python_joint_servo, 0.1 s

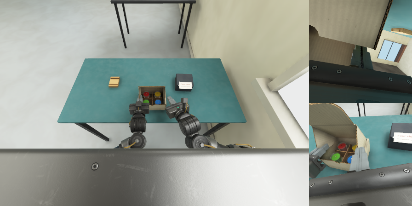R joints 11 27 -70 124 52 -43 -1, 464 -88 153, 88 32 -35, 36 -93 5, 0. L joints 5 8 -62 99 65 -23 1, 509 90 99, 97 4 -23, -5 100 -3, 3. Torso joints 816. Base. Head 0 60. Camera 115 -1 715, 50 0 -87, 0 -100 0
right.servo_j([0.185, 0.467, -1.223, 2.166, 0.904, -0.742, -0.009])
right.gripper.move(0.000)
left.servo_j([0.092, 0.134, -1.079, 1.733, 1.130, -0.406, 0.017])
left.gripper.move(0.003)
torso.move(0.816)
base.move(0.000, 0.000, 0.000)
head.move(-0.001, 1.052)

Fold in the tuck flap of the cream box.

right.servo_j([0.456, 0.747, -1.315, 2.269, 0.398, -0.848, 0.510])
right.gripper.move(0.004)
left.servo_j([0.095, 0.135, -1.078, 1.731, 1.124, -0.410, 0.022])
left.gripper.move(0.004)
